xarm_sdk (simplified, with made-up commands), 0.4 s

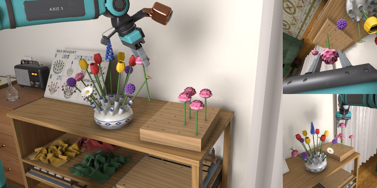R 447 376 330, 31 27 -91, -63 78 1, 50. Base. Camera 740 -611 570, -28 90 -34, 96 28 -6
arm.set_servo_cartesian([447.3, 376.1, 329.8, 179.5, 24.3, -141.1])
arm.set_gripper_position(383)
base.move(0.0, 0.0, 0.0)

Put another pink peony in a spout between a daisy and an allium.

arm.set_servo_cartesian([350.7, 326.9, 364.5, 180.1, 35.9, -133.3])
arm.set_gripper_position(307)
base.move(0.0, 0.1, 0.0)
